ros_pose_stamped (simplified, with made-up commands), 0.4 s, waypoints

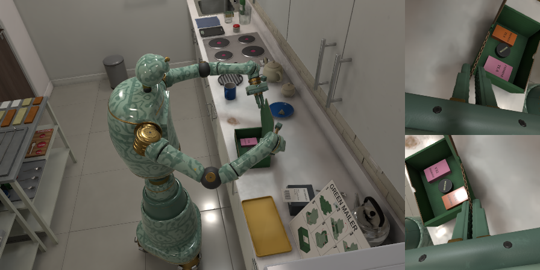R 606 -160 189, 15 65 -75, 97 -25 -2, 3. L 610 165 190, 17 -64 -75, -96 -28 1, 10. Base. Camera 335 -1267 1273, -3 75 -66, 100 -3 -8
right_pose: {position: {x: 0.6058, y: -0.1602, z: 0.1895}, orientation: {x: -0.740, y: -0.571, z: -0.275, w: 0.226}}
right_gripper: {position: 0.0032}
left_pose: {position: {x: 0.6103, y: 0.1649, z: 0.1896}, orientation: {x: 0.748, y: -0.561, z: 0.280, w: 0.219}}
left_gripper: {position: 0.0099}
base: {forward: 0.0000, left: 0.0000, turn_left: 0.000}

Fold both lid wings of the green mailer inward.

right_pose: {position: {x: 0.5919, y: -0.1564, z: 0.1885}, orientation: {x: -0.768, y: -0.533, z: -0.287, w: 0.209}}
right_gripper: {position: 0.0000}
left_pose: {position: {x: 0.5970, y: 0.1611, z: 0.1903}, orientation: {x: 0.774, y: -0.523, z: 0.295, w: 0.201}}
left_gripper: {position: 0.0000}
base: {forward: 0.0001, left: 0.0000, turn_left: 0.000}
